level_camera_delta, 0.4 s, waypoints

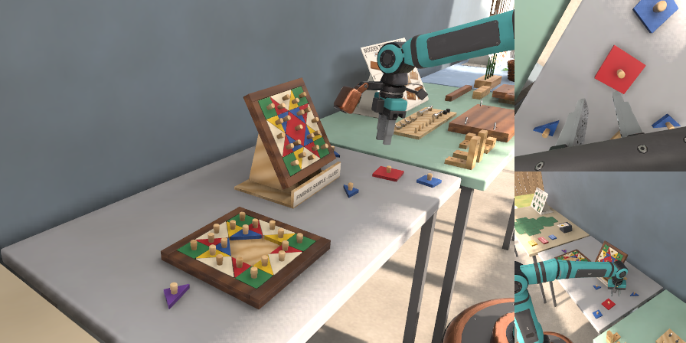R 363 427 1264, -6 100 -2, 20 -1 -98, 34. Base. Camera 526, 0 39 92, 100 -1 0

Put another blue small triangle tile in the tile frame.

R459513600501509497500 B500500500
